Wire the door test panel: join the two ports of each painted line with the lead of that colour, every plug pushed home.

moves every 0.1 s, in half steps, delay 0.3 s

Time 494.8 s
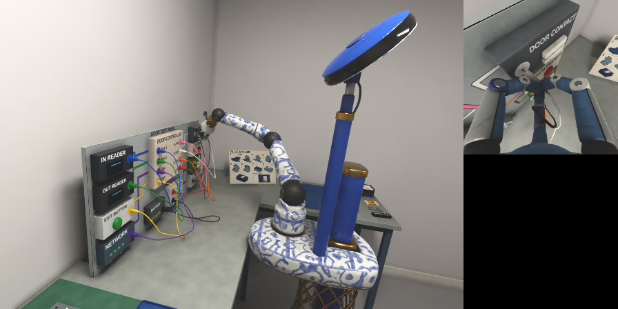C513 R455562632458558570589540521000t500493631i508502635m492502634e557553574

hold
R488498499
R480496501
R476496501m526488475
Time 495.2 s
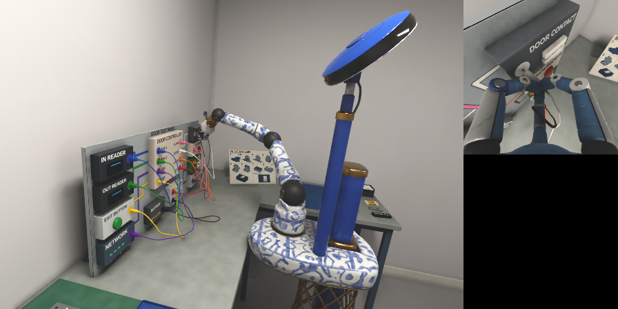C513 R455562632458558570589540521000t500493631i508502635m492502634e557553574

R476496501
R470500502
R468502502i473486474
R470506502
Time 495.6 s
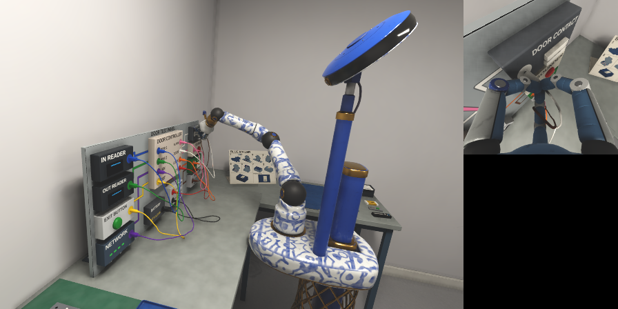C513 R453561633458558570589540520000t500494630i508503635m492503635e553553573

R472510504
R480504503
R482500501
hold
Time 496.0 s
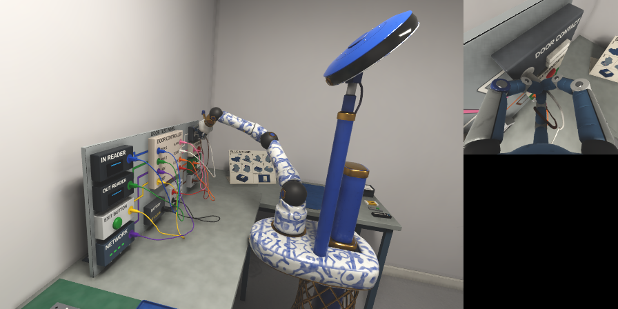C513 R452561633458558570589540520000t500495630i508504635m492506635e551554573

hold
hold
hold
hold
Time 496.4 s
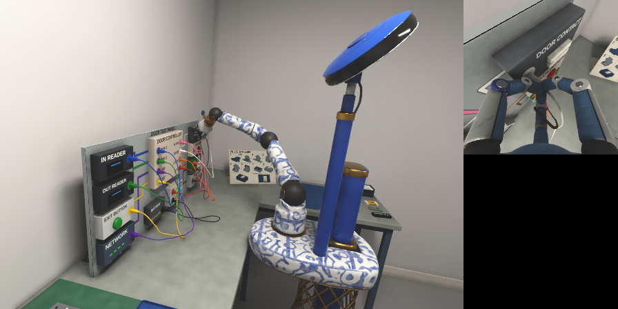C513 R452561633458558570589540520000t500495630i508504635m492505635e551553573

R482500501
R490500499t500507493i476487478m522486479
R500498496500500500500t500498498i489494488m510493489
R502496494t500489502i504503496m496502497
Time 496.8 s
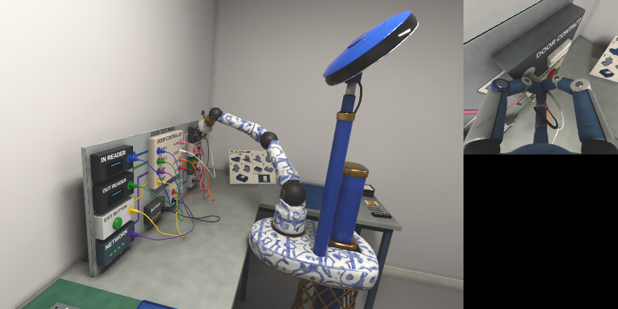C513 R452561633458558570589540520000t500495630i508504635m492505635e551553573

R503490488t500487502i509507498m491506498
R513478475t500489503i509508499m490507499
R524476471m491506500
R541492480i503502500m495503499e542492506
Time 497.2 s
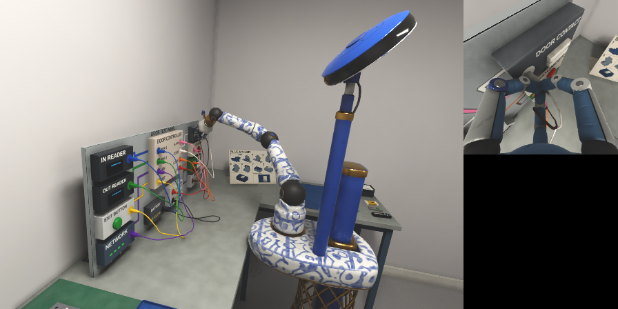C513 R452561632458558570589540520005t500489631i510504633m491505632e553552572

R556510493498502500500
R560524501492506498500i499499500m500499499
R556534505486510499500m502498499
R552540507482514497500m502498500
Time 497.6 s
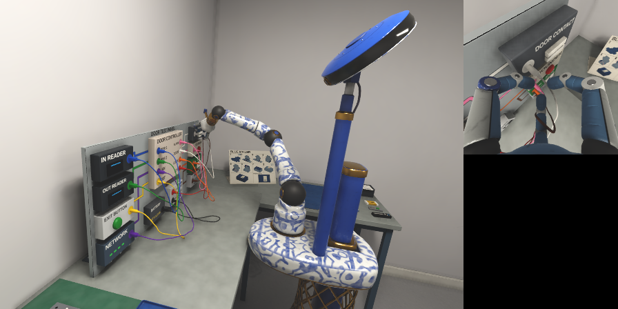C513 R459559628458558570589540520027t500481633i517510632m479513633e563550573

R551544509478518497500m503498500
R549546509476520497500
R544546508478520497500m502499501
R544548508478520499500
